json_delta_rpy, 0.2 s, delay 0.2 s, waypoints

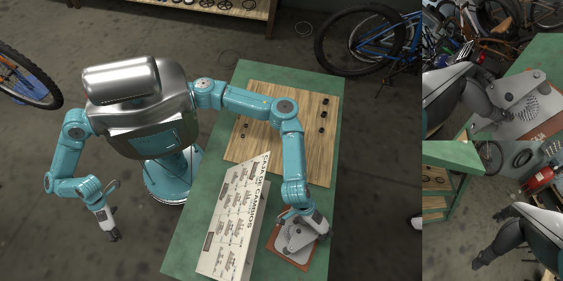R 425 -226 17, -10 0 -100, 100 0 -10, 96, tips 15 -12 123, 21 106 124, 4 106 125. L 661 455 110, 0 -1 -100, -73 -68 1, 76, tips 15 0 125, 23 -91 126, 6 -91 125. Base. Camera 741 138 1026, -49 8 -87, 26 96 -6

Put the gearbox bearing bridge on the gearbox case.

{"right": {"position": {"x": -0.2, "y": 0.2, "z": 0.6}, "rotation": {"roll": 0.0, "pitch": -0.1, "yaw": 0.0}}, "left": {"position": {"x": -0.1, "y": -0.1, "z": 0.1}, "rotation": {"roll": 0.2, "pitch": -0.3, "yaw": 0.1}, "grip": 0.88, "thumb": {"thumb_x": 0.0, "thumb_y": 2.5, "thumb_z": 0.0}, "index": {"index_x": 0.0, "index_y": -5.3, "index_z": 0.0}, "middle": {"middle_x": 0.0, "middle_y": -6.0, "middle_z": 0.0}}, "base": {"forward": 0.1, "left": 0.0, "turn_left": 0.0}}
